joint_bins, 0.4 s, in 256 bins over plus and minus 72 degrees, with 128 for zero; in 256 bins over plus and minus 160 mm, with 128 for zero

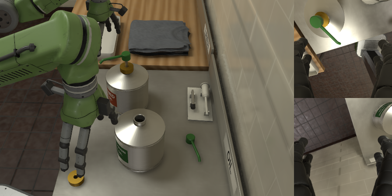R joints -22 53 45 13 123 144 54, 635 21 416, 0 0 -100, 0 100 0, 126, tips 18 -74 147, 18 74 147, -18 74 147, -18 -74 147. L joints 38 -8 97 28 68 -158 120, 422 468 349, 0 0 -100, 0 -100 0, 126, tips 18 74 147, 18 -74 147, -18 -74 147, -18 74 147. Torso joints 827. Base. Camera 903 -327 938, -27 68 -68, 93 38 0

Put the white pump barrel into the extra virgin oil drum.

128 127 129 128 128 128 128 255 128 128 128 128 128 128 128 128 128 128 128 128 128 127 129 128 128 128 128 255 128 128 128 128 128 128 128 128 128 128 128 128 128 150 208 118
